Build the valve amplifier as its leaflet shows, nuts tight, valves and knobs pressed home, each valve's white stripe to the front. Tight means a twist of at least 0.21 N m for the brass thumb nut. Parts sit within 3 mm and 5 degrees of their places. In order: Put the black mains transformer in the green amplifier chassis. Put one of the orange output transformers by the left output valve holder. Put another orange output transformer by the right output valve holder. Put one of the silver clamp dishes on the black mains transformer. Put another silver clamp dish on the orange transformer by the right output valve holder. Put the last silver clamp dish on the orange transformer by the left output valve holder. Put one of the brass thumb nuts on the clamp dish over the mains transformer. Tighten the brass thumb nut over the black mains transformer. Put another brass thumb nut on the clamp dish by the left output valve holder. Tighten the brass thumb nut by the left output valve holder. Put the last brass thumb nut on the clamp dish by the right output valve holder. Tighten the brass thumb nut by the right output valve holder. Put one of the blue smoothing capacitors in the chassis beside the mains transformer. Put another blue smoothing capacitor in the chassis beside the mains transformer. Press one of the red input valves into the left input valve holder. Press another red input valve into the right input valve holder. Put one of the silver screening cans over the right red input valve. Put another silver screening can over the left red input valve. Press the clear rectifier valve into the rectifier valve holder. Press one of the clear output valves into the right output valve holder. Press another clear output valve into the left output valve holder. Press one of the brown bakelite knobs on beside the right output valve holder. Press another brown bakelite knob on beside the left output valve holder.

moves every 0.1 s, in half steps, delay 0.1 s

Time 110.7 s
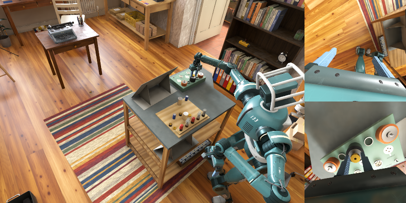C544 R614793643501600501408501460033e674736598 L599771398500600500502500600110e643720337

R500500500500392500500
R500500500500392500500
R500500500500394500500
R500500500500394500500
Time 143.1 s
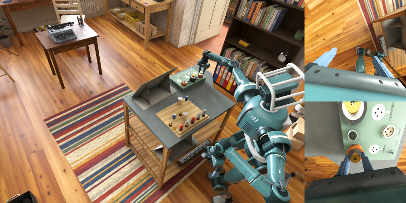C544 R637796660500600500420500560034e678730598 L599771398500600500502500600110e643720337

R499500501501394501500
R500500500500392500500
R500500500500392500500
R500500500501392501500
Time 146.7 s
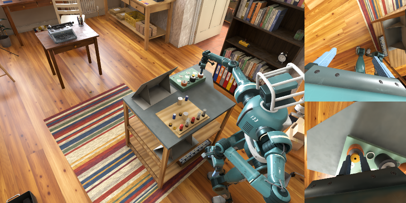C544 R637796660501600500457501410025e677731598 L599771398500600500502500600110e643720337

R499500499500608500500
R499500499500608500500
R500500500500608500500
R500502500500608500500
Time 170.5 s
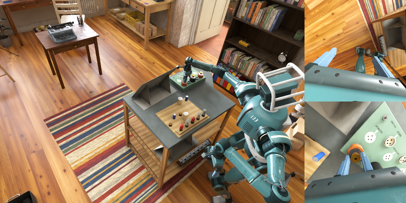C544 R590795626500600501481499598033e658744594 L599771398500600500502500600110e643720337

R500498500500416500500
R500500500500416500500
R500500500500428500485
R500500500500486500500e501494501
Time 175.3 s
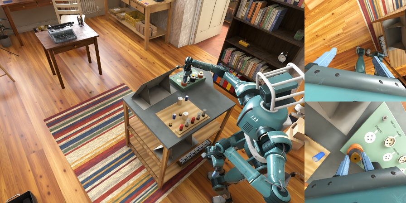C544 R590795626500600501488499599034e658743594 L599771398500600500502500600110e643720337

R500500500500416500500
R500500500500416500500
R500500500500428500484
R500500500500486500500
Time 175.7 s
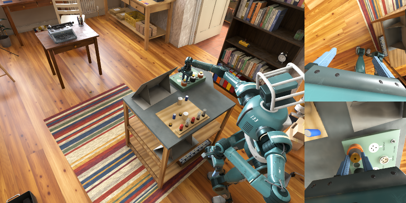C544 R590795626501600500429500570028e658743594 L599771398500600500502500600110e643720337

R500500500500548500500
R500500500500578500500
R500500500500584500500
R500500500500584500500
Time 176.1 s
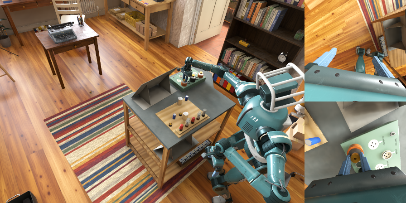C544 R590795626500600500461500592027e658743594 L599771398500600500502500600110e643720337

R500500500500572500510
R500500500500514500507
R500500500500452500500
R500500500500422500500
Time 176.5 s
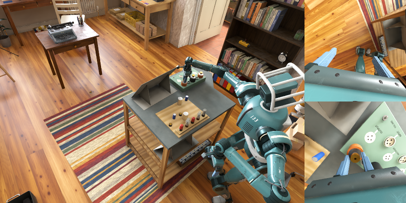C544 R590795626500600501488499599034e658743594 L599771398500600500502500600110e643720337

R500500500500416500500
R500500500500416500500
R500500500500422500500
R500500500500452500500
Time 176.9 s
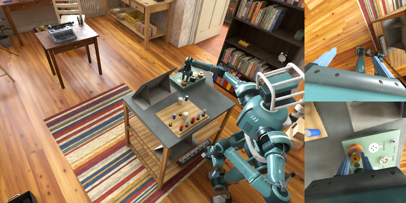C544 R590795626501600500428500569034e658743594 L599771398500600500502500600110e643720337

hold
R500500500500498500500
hold
R500500500501506501484
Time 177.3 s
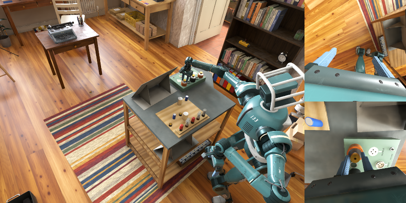C544 R590795626501600500423500563034e658743594 L599771398500600500502500600110e643720337

R500500500500534500500
R500500500500566500500
R500500500500582500500
R500500500500584500500
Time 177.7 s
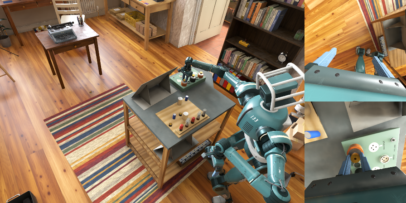C544 R590795626500600501448499585027e658743594 L599771398500600500502500600110e643720337

R500500500500584500500
R500500500500572500510
R500500500500514500507
R500500500500450500500
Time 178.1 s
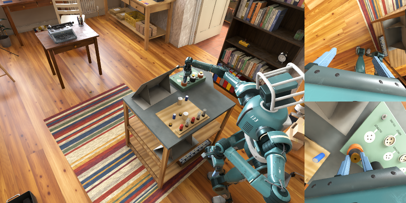C544 R590795626500600501494499600034e658743594 L599771398500600500502500600110e643720337

R500498500500420500500
R500498500500416500500
R500500500500416500500
R500502500500428500484
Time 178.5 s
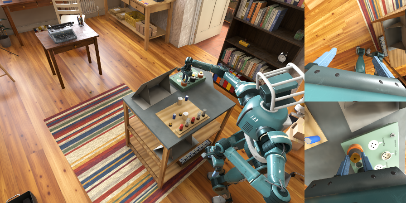C544 R590795626500600501438500578034e658743594 L599771398500600500502500600110e643720337

R500500500500488500500
R500500500500550500500
R500500500500578500500
R500500500500584500500
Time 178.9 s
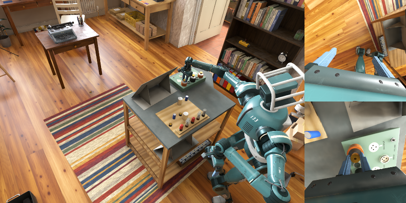C544 R590795626500600501454500589027e658743594 L599771398500600500502500600110e643720337

R500500500500584500500
R500500500500572500510
R500500500500514500507
R500500500500450500500
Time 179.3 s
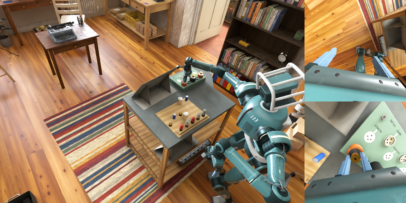C544 R590795626500600501494499600033e658743594 L599771398500600500502500600110e643720337

R500500500500422500500
R500500500500416500500
R500500500500416500500
R500500500500428500484
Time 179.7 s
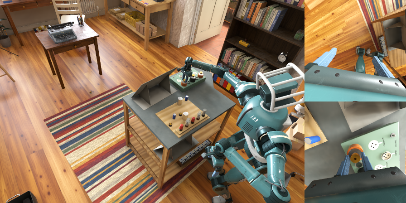C544 R590795626500600501444500583034e658743594 L599771398500600500502500600110e643720337

R500500500500486500500
R500500500500550500500
R500500500500578500500
R500500500500584500500
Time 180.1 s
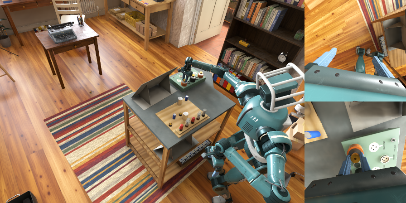C544 R590795626500600501447500585026e658743594 L599771398500600500502500600110e643720337

R500500500500584500500
R500500500500572500510
R500500500500514500507
R500500500500452500500
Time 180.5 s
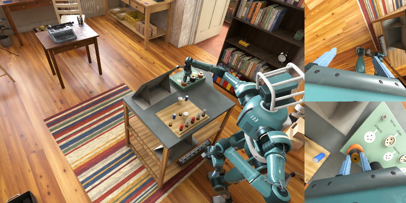C544 R590795626500600501498499600032e658744594 L599771398500600500502500600110e643720337

R500500500500422500500
R500500500500416500500
R500500500500416500500
R500500500500428500485
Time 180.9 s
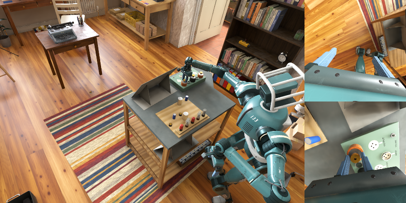C544 R590795626500600500444500583033e658744594 L599771398500600500502500600110e643720337

R500500500500486500500
R500500500500548500500e504492501
R500500500500578500500
R500500500500584500500
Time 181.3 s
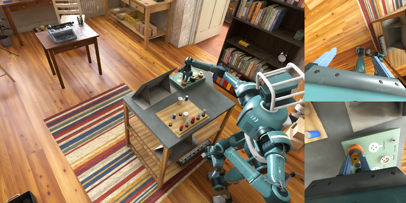C544 R590795626500600500454500589025e658742594 L599771398500600500502500600110e643720337

R500500500500584500500
R500500500500572500510
R501500499500514500508
R501500499500452500500
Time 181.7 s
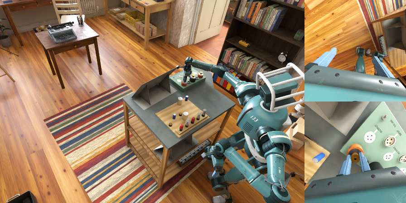C544 R590795626500600501498499600029e658743594 L599771398500600500502500600110e643720337

R500500500500422500500
R499500501500416500500
R500500500500416500500
R500500500500428500485
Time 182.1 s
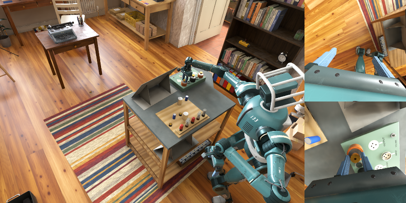C544 R590795626500600500444500583033e658743594 L599771398500600500502500600110e643720337

R500500500500486500500
R500500500500548500500
R500500500500578500500
R500500500500584500500
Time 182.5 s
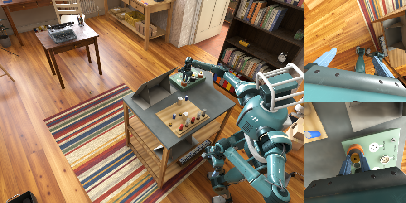C544 R590795626500600500447500585025e658743594 L599771398500600500502500600110e643720337

R500500500501584499504
R500500500500572500510
R500500500500514500508
R501500501500452500500
